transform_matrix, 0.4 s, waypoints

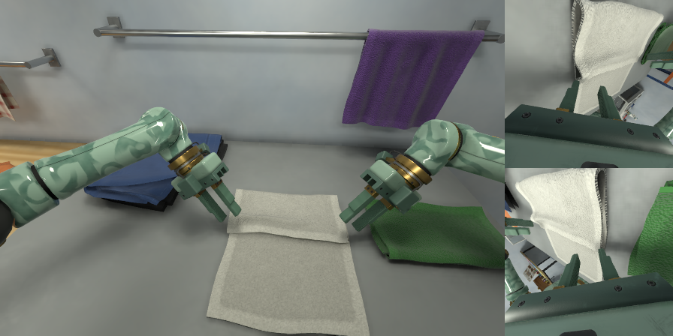R 542 -168 876, -26 61 -75, 13 -74 -66, 35. L 543 89 873, -27 -60 -75, -13 -75 65, 35. Base. Head 5 38. Camera 210 8 1256, 79 7 -62, 9 -100 0
right matrix: 0.956 0.126 -0.263 0.542 0.266 -0.744 0.612 -0.168 -0.119 -0.656 -0.745 0.876; gripper: 0.035
left matrix: 0.955 -0.128 -0.267 0.543 -0.269 -0.750 -0.604 0.089 -0.123 0.648 -0.751 0.873; gripper: 0.035
base: 0.000 0.000 0.000
head: 0.088 0.662

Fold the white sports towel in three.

right matrix: 0.957 0.132 -0.257 0.537 0.266 -0.749 0.607 -0.192 -0.112 -0.649 -0.752 0.886
left matrix: 0.956 -0.133 -0.261 0.539 -0.269 -0.750 -0.604 0.112 -0.116 0.647 -0.753 0.883
head: 0.089 0.663
